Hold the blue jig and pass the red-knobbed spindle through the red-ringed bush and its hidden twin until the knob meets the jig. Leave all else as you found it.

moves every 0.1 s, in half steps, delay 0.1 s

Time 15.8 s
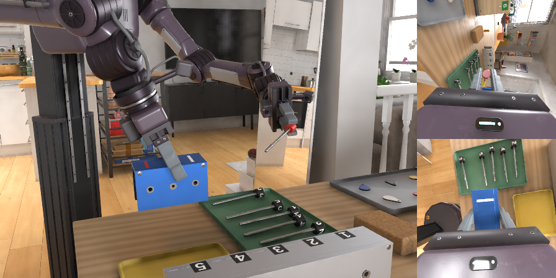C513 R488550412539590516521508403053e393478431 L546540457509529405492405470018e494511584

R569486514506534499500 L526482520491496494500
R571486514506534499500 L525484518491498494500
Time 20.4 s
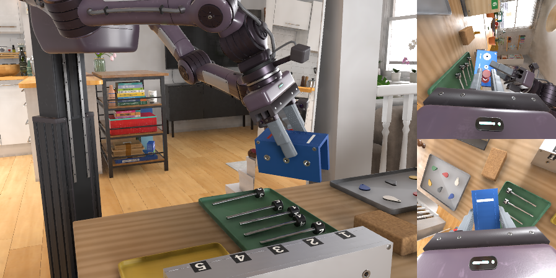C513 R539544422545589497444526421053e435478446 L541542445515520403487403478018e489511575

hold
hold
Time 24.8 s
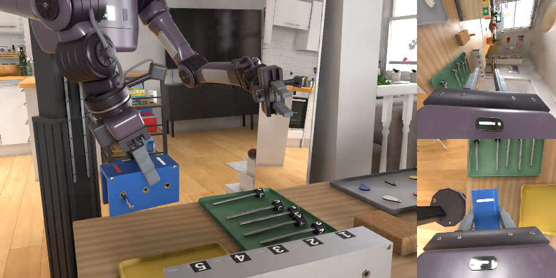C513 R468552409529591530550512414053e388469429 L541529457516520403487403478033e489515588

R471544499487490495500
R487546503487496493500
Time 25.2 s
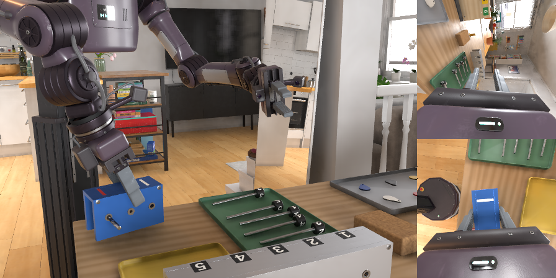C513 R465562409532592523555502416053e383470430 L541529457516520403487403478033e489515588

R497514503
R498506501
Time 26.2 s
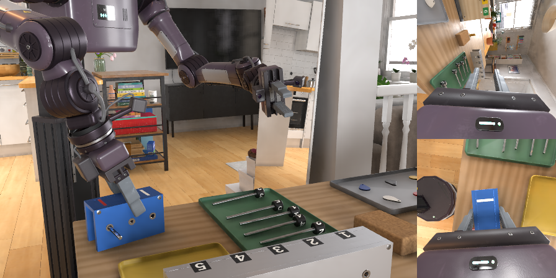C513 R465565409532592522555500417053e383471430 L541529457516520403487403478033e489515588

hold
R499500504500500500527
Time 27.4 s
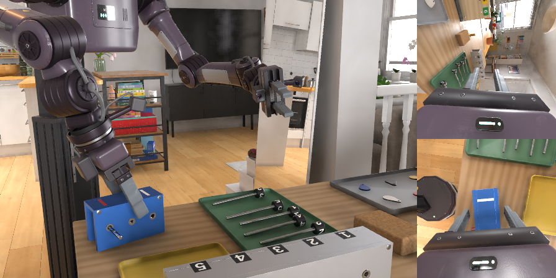C513 R464563408532592522555500417080e382470430 L542529457516520403487403478033e489515588

R475432486489504502500
R473426483483506502500
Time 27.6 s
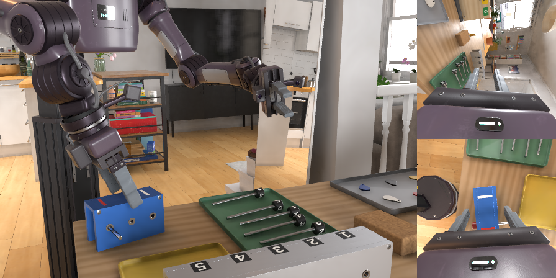C513 R461556406532593518554498416080e377466430 L542529457516520403487403478033e489515588

R475434482479506503500
R481450485479506503500
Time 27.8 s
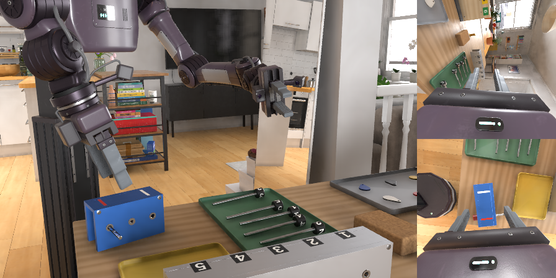C513 R458548404532594509552491415080e372463430 L541529457516520403487403478033e489515588

R488466491485504503500
R493480496491502502500
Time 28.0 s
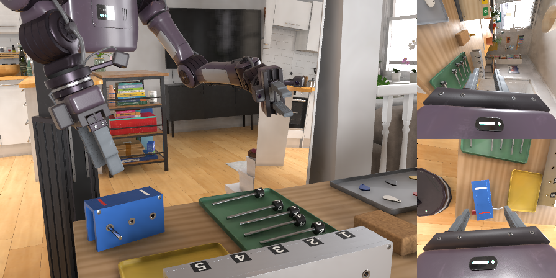C513 R457545403531595503550486415080e370461431 L541529457516520403487403478033e489515588

R498490500
hold
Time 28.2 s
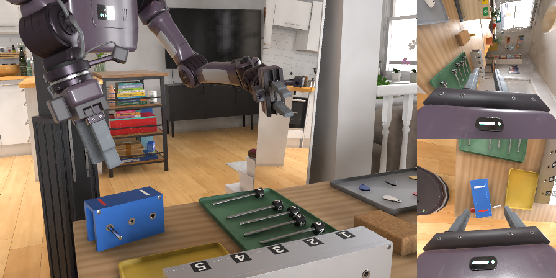C513 R457544402530595501550485415080e369460431 L542529457516520403487403478033e489515588

hold
L499498504
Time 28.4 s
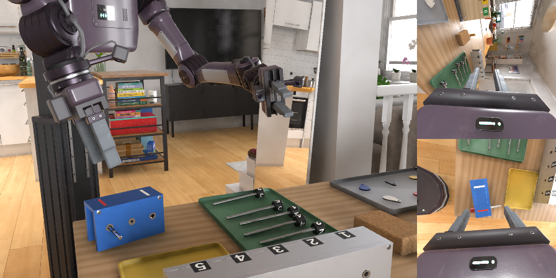C513 R457544402530595501550485415080e369460431 L541529457516520403487403478033e489515588

hold
hold
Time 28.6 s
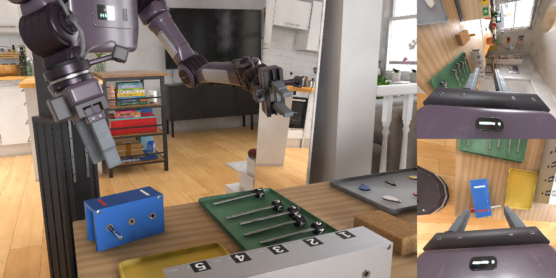C513 R457544402530595501550485415080e369460431 L542529457516520403487403478033e489515588

R500500502
hold
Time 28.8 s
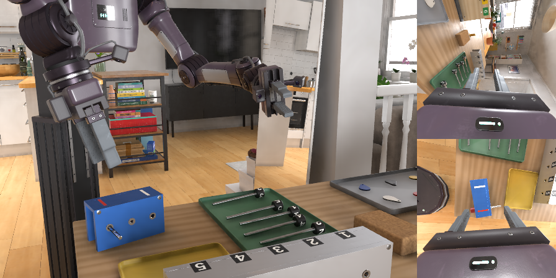C513 R457544402530595501550485415080e369461431 L542529457516520403487403478033e489515588

hold
hold
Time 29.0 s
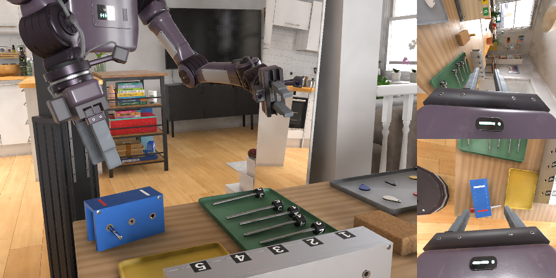C513 R457544402530595502550485415080e369461431 L542529457516520403487403478033e489515588

hold
hold
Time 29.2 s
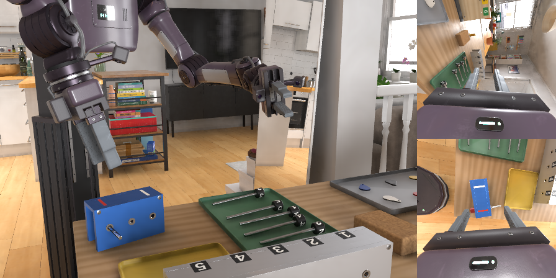C513 R457544402530595502550485415080e369461431 L542529457516520403487403478033e489515588

hold
hold
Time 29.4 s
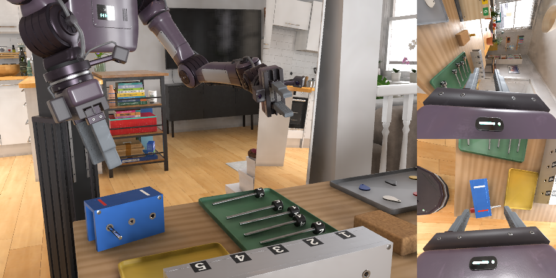C513 R457544402530595501550485415080e369461431 L542529457516520403487403478033e489515588

hold
hold
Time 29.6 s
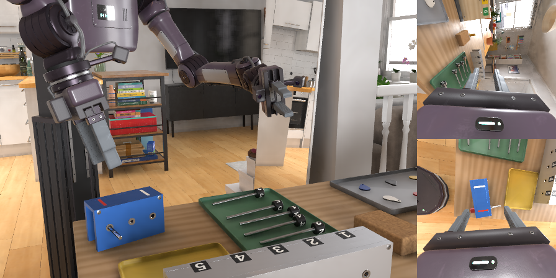C513 R457544402530595502550485415080e369461431 L542529457516520403487403478033e489515588

hold
hold
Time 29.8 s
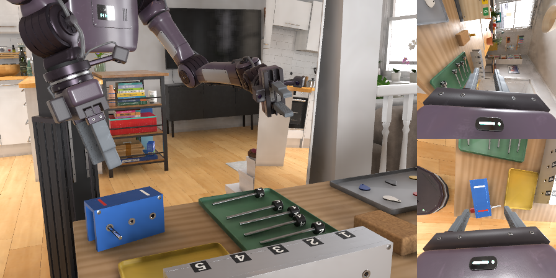C513 R457544402530595501550485415080e369461431 L542529457516520403487403478033e489515588

hold
hold
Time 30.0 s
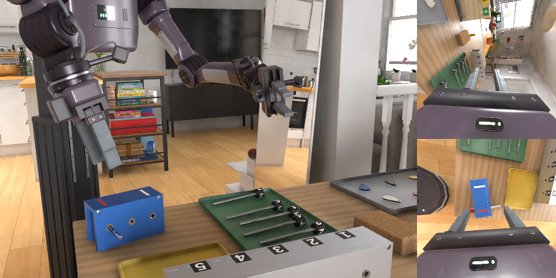C513 R457544402530595501550485415080e369461431 L542529457516520403487403478033e489515588

hold
hold
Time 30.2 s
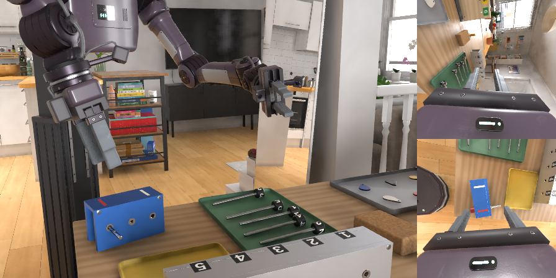C513 R457544402530595501550485415080e369461431 L542529457516520403487403478033e489515588

done
